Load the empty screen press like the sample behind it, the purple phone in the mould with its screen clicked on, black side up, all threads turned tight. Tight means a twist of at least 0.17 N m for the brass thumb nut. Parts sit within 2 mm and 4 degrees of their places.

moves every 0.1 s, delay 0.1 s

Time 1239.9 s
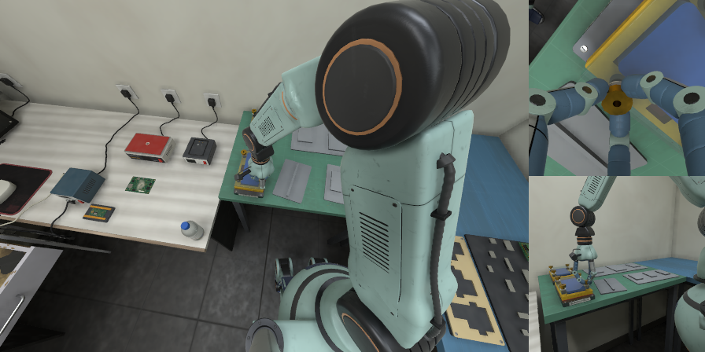C561 R496655331500600499503501600017t500484646i515504646m486511646e527524287

R501499500501523500500t501517491i472502486m515475485
R501499500500512500500
Rt501517491i472504486m514474485
hold
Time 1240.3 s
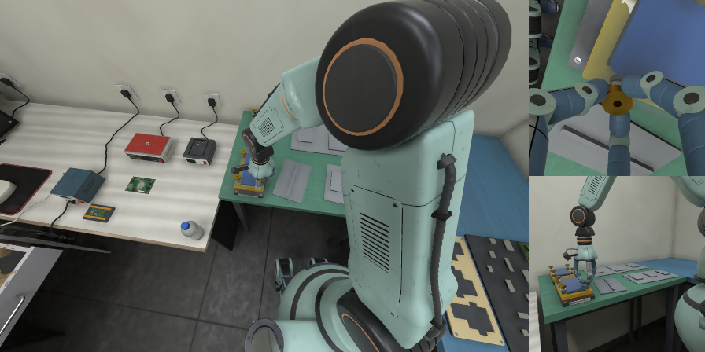C561 R496655331500600500523500597017t500484646i515504646m486511646e527524286

hold
Rt500509496i485501494m509487493
Rt500499500i500499500m501500500
Rt500498500i502501500m498501500
Rt500496500i503503500m496501500
R501500500500501500500t500495500i503506500m494501500
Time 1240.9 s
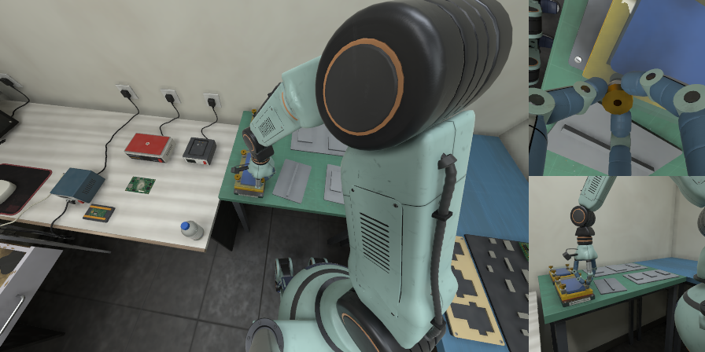C561 R496655331500600500524500597021t500482647i518503646m486513646e527524286

Rt500495500i503507500m495500500
Rt500497500i502507500m498499500
Ri500504500m499499500
hold
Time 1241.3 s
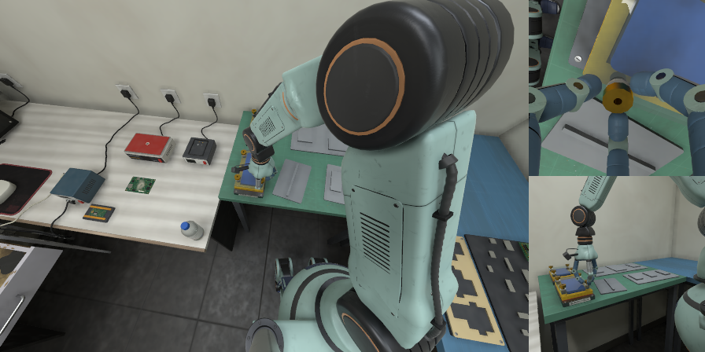C561 R496655331500600500524500597030t500477647i521510646m480513646e527524286

hold
hold
hold
R499501500
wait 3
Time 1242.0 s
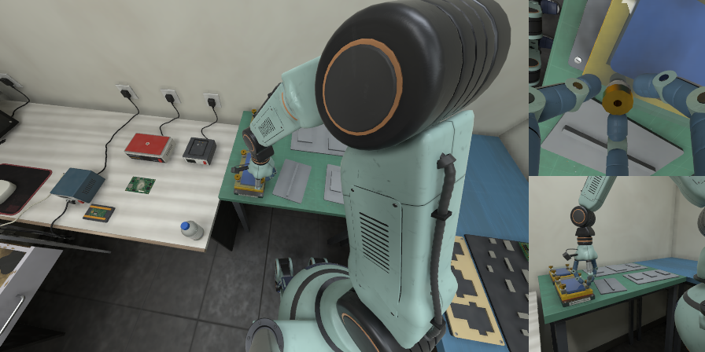C561 R496656331500600500524500597030t500477647i520512646m480512646e527524287

R501494500t500487500i510506500m489506500
R500487500t500480500i517510500m483509500
R500479500m484509500
R500472500i510506500
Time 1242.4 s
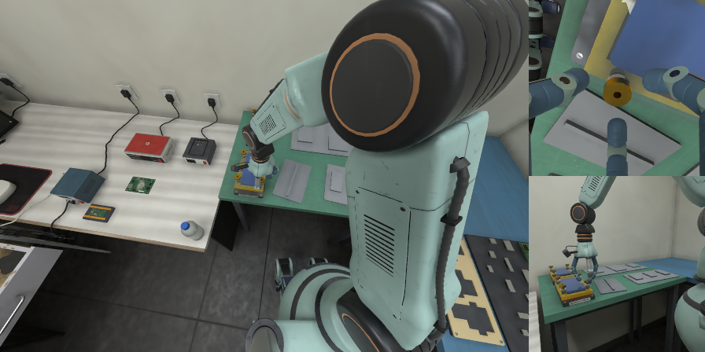C561 R496652331500600500524500597056t500463647i531517646m470518647e528522285

R500464500
R500460500
R500460500
R500465500
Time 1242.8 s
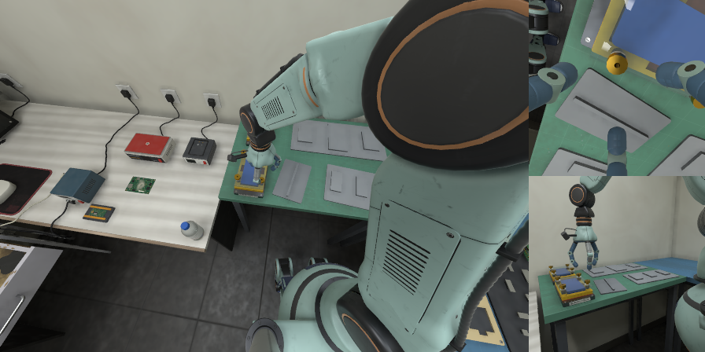C561 R496634331500600500524500597070t500457647i537521646m463522646e534515275

R499474500
R500483500
R500492500
hold
